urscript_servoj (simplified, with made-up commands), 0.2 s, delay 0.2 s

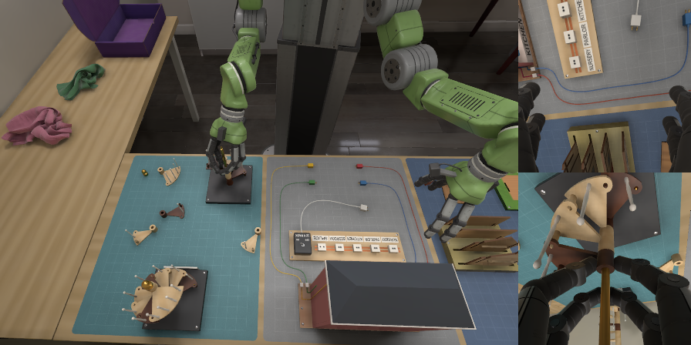R joints -9 -52 56 100 15 -90 -44, 419 -196 118, 49 -13 -86, 19 98 -3, 13, tips 18 -13 146, 18 16 147, -18 6 146, -18 -6 146. L joints 30 -23 67 66 140 138 101, 438 348 139, 13 -16 -98, -99 -1 -13, 126, tips 18 74 147, 18 -74 147, -18 -74 147, -18 74 147. Torso joints 759. Base. Camera 794 17 734, -52 -15 -84, -23 97 -3
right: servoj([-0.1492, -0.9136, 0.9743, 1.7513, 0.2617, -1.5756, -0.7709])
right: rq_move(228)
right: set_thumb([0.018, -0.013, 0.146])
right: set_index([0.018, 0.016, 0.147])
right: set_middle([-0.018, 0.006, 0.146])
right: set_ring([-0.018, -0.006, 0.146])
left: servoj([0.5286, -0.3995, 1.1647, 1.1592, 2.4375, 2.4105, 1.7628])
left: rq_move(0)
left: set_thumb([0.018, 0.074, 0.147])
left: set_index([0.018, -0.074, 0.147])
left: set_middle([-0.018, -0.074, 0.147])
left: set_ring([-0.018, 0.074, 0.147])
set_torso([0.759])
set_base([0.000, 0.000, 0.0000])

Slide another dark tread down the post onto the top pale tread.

right: servoj([-0.1482, -0.9118, 0.9714, 1.7489, 0.2600, -1.5713, -0.7734])
right: rq_move(218)
right: set_thumb([0.018, -0.017, 0.146])
right: set_index([0.018, 0.019, 0.147])
right: set_middle([-0.018, 0.009, 0.146])
right: set_ring([-0.018, -0.009, 0.146])
